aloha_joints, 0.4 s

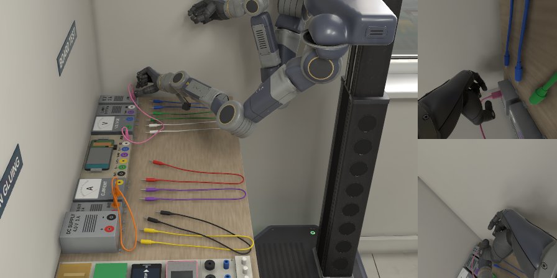R joints -57 32 37 144 -54 -89 70, 434 -227 331, 89 19 -42, 21 -98 0, 14, tips 17 27 106, 17 68 108, 6 43 74, -10 40 66, -21 39 60. L joints -15 49 -57 51 -13 -17 -16, 630 -216 69, 91 -6 -41, 4 100 -7, 14, tips 16 -26 105, 18 -67 108, 7 -44 67, -10 -40 58, -22 -40 53. Torso joints 614. Base. Camera 422 1518 999, -3 -83 -55, -100 3 1
[-0.270, 0.847, -1.003, 0.882, -0.231, -0.292, -0.284, 0.15, 0.016, -0.026, 0.105, 0.018, -0.067, 0.108, 0.007, -0.044, 0.067, -0.010, -0.040, 0.058, -0.022, -0.040, 0.053, -0.989, 0.565, 0.649, 2.508, -0.938, -1.549, 1.229, 0.15, 0.017, 0.027, 0.106, 0.017, 0.068, 0.108, 0.006, 0.043, 0.074, -0.010, 0.040, 0.066, -0.021, 0.039, 0.060, 0.614, 0.000, 0.000, 0.000]

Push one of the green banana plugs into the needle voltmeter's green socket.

[-0.238, 0.860, -1.046, 0.954, -0.170, -0.350, -0.314, 0.15, 0.016, -0.027, 0.107, 0.018, -0.068, 0.108, 0.006, -0.044, 0.073, -0.010, -0.040, 0.064, -0.021, -0.039, 0.059, -0.989, 0.563, 0.650, 2.507, -0.937, -1.548, 1.231, 0.15, 0.016, 0.026, 0.106, 0.017, 0.068, 0.108, 0.006, 0.043, 0.074, -0.010, 0.041, 0.066, -0.021, 0.039, 0.059, 0.614, 0.000, 0.000, 0.000]
